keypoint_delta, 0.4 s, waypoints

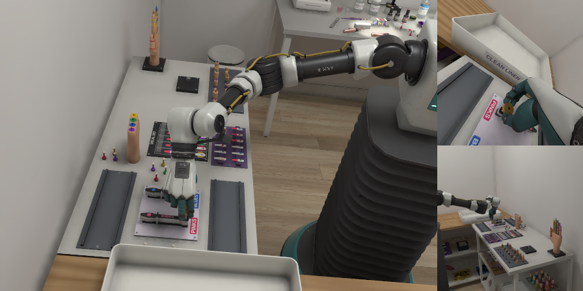R 6 788 712, 5 100 -1, -2 -1 -100, 18, tips 14 29 124, 25 61 126, 6 63 125, -10 43 56, -22 42 51. Base. Camera 854, 7 63 78, 99 -11 0

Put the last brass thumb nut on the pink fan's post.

R500505499500499486500500515t502512497i498492497m500496499r500500500l500500500 B500500500
